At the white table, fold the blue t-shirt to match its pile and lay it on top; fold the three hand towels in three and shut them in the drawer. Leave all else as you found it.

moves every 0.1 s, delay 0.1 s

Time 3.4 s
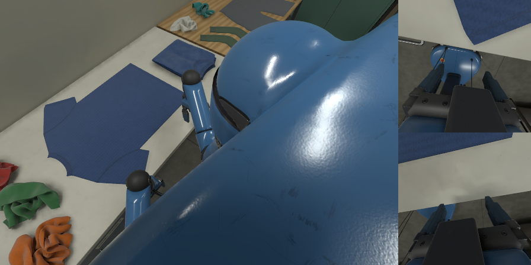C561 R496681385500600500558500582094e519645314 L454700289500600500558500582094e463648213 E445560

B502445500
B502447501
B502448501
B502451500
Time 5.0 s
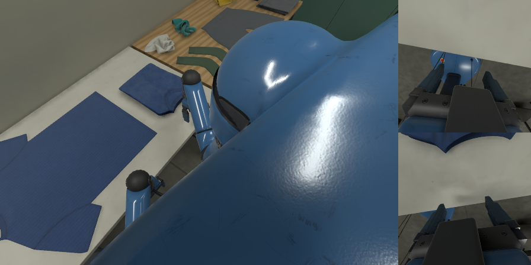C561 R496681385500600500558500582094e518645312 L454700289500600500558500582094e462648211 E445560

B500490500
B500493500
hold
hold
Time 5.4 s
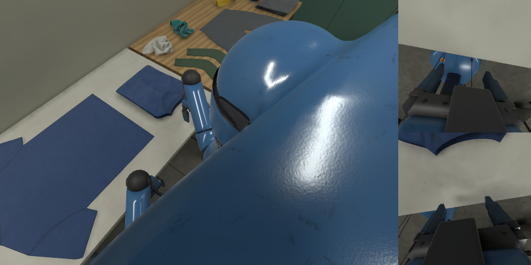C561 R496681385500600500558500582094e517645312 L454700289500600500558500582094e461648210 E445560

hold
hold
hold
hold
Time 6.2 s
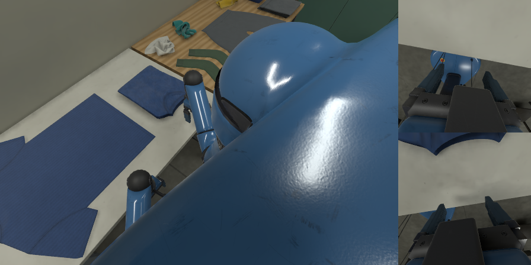C560 R504681385500600500562500578094e522645311 L457701292500600500562500579094e460648212 E448560

E615482
E631480
E632480
E619482
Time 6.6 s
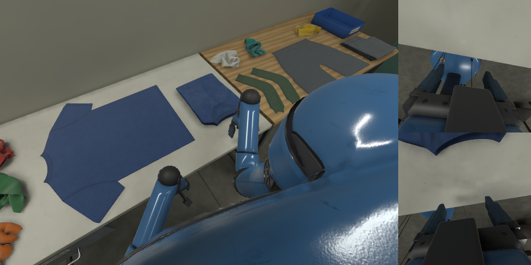C556 R574682366500600500592500540094e555646292 L489702306500600500592500540094e454649234 E477556

E593486
E557491
hold
hold
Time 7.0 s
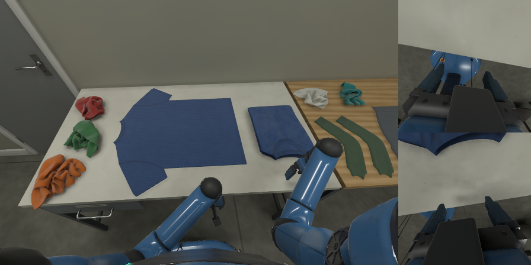C552 R618683329500600500600500502094e572647268 L517703305500600500600500502094e457650252 E499552

hold
hold
hold
hold
R497498502 L495490500500499500500
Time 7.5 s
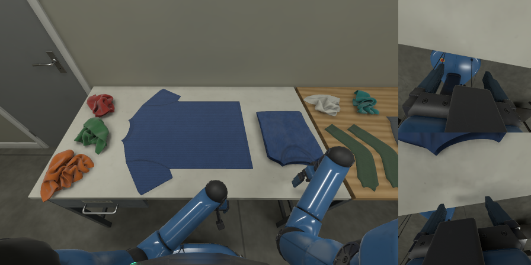C552 R620683327500600500600500500094e573647266 L518703305500600500600500501094e458650253 E500552

R493497504500500500494 L490480500500498500494
R487496507500501500500 L483471501500497500500
R483496509500501500490 L477466502500496500490
R480496510 L474471503500495500500
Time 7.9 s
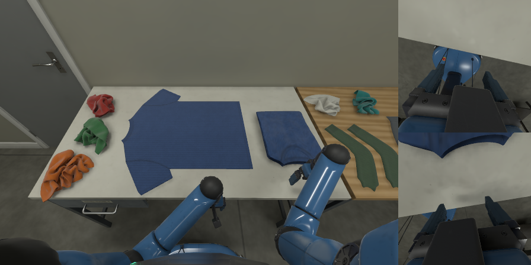C552 R615682330500600500600500499084e572647267 L511691305500600500600500505090e455651251 E500552

R479498511500501500495 L471481504500494501488
R476500513 L468489507500493501500
R474501514500500500494 L466494510500492500495
R471501515 L463497512500492500500
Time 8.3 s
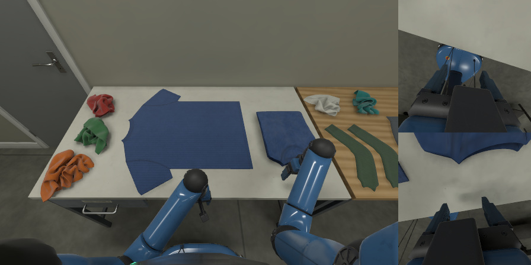C552 R604681335501600500600499499073e569648268 L497685308501600500599499515073e451651248 E500552

R469501516500500501495 L461497514500492501495
R467502517 L459498516500491501500
R466503518500500500495 L458499517501491500494
R467504517 L459500517501491500500
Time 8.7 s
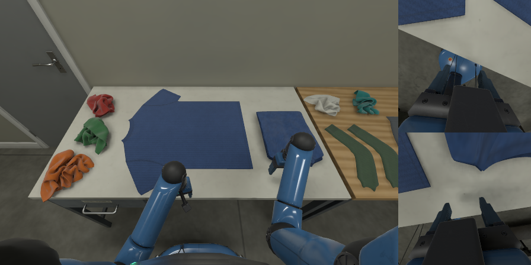C552 R590682343500600499600500499063e566647271 L479684315501600500596499528062e449651245 E500552

R467504516501500501496 L460500517500491501497
R467504515 L460500516500492501500
R468505515500500500497 L461502514500492501496
R468507514 L461505513500491501500
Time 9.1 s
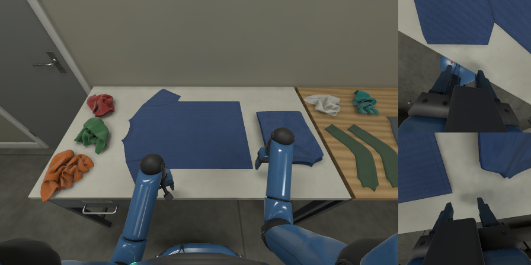C552 R576684349500600500600500499056e562647274 L462684321501600500591499541055e450651247 E500552

R469509514500500500497 L462508514500492501500
R472509512 L465510512500493501500
R475508510 L470509510500493501497
R481506508501500501500 L478507508501495501500
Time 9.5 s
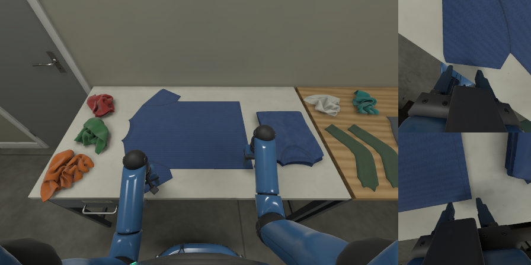C552 R563688355501600499600499499053e559646277 L447688326500600500586500551052e450651250 E500552

R487504505 L485506505501497501500
R494502502 L492503503
L498500501500499500500
R500500500
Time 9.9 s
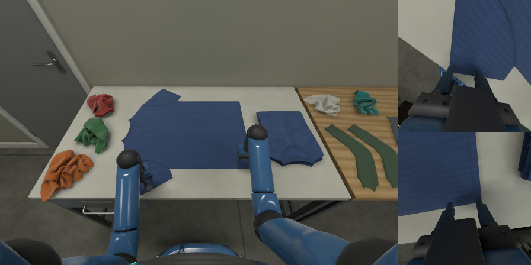C552 R559690356500600500600500499053e558645278 L443690328500600500584500554052e450651251 E500552

hold
L500500500
R500502500 L501502500
R500505499 L502505499
R500508499 L502508498
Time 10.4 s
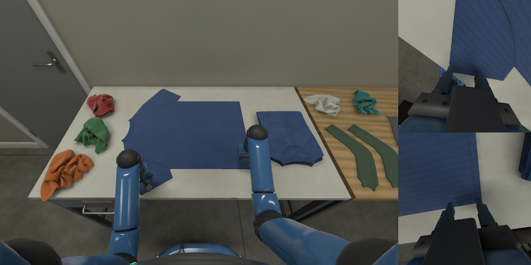C552 R559690356500600500600500499053e558646278 L443690328500600500584500554052e450651250 E500552

R500510500500499500500 L503510498500501500500
R500509500 L503510499
R500508500 L503509499
R500506500 L502506499
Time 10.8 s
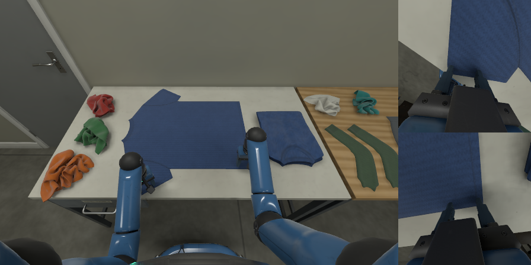C552 R559695356500600500600500500053e558646277 L444695327500600500585500553052e450651249 E500552

R500504500 L501504499
hold
hold
R500500500500500500497
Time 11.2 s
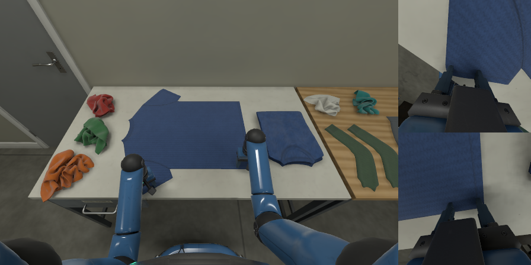C552 R559696356500600500600500499053e558646277 L444696327500600500585500553052e450651249 E500552

R500500500500500500496
R500500500500500500509
hold
hold
hold
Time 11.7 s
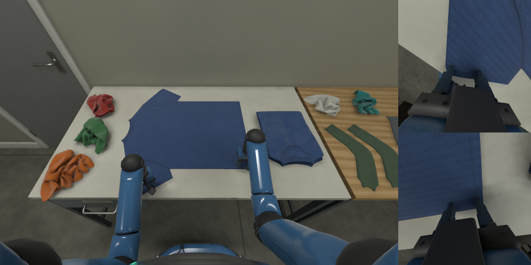C552 R559696356500600500600500499052e558646277 L444696327500600500585500553052e450651249 E500552

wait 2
L500501500
R500501500
R500502500 L500501500
L500501500
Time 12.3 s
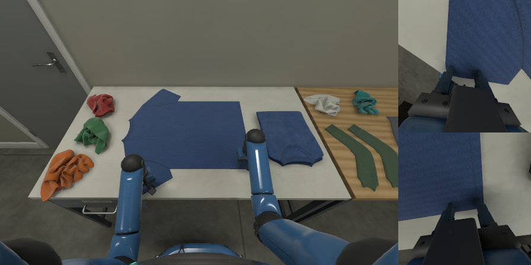C552 R559697356500600500600500499052e558646277 L444697327500600500585500553052e450651249 E500552

R500501500
R500502500 L500502500
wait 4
R499502500500500500490 L501502501500500500490
R498503500500500500490 L502502501500500500490
R496503500499500500490 L503502502500500500490
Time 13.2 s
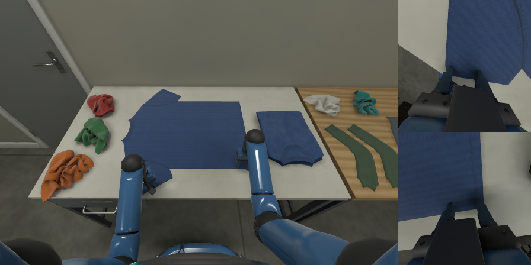C552 R559697357500600500600500499052e558646277 L445697328500600500585500553052e450651249 E500552

R496502500 L503502502
R496502500500500501490 L503502502499500500490
R496503500500500501490 L503502502499500500490
R496503499499500500490 L503502502500500500490
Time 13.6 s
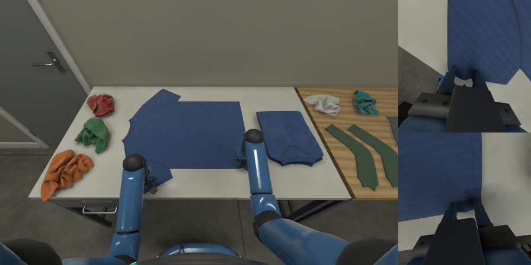C552 R558697357500600500600500499042e558646277 L446697328500600500585500553042e450651250 E500552

R496503499499500500490 L503502502500500500490
R496503499500500500490 L503503501500500500490
R496503500500500500490 L503503501500500500490
R496503500499500501490 L502503501500500500490
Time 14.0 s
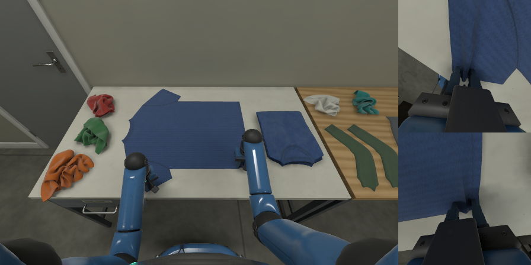C552 R556697357501600500600499499032e557646277 L447697329500600500585500553019e450651251 E500552

R496503500499500501490 L502503502
R496503499500499500490 L503503502499500500494
R496504499500499500490 L503503502
R496503500499500500490 L503503501500500500500
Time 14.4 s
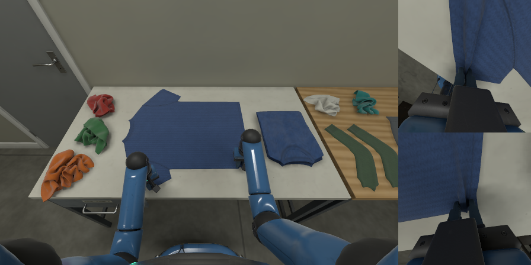C552 R555697357500600501600500500022e557646277 L448697330500600500585500553006e450651252 E500552

R496503500499500501490 L503502502
R497503500499500501491
R498503499499500500493 L502503501
R499503499500500500493
